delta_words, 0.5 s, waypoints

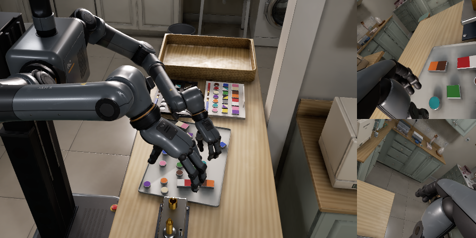R 7 583 540, 0 100 0, 91 0 -41, 96, tips 17 -13 122, 29 106 123, 6 107 125, -18 107 121. L 128 967 977, 4 100 -3, -63 5 78, 39, tips 16 -19 124, 26 -74 125, 6 -74 124, -13 -40 66. Base. Camera 1033, 1 63 77, 100 -2 0

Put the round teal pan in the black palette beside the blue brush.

R right 0 L left 3 up 6 near 1 ccw 5 close 4t500499500i500501500m500501500r500500500 B500500500
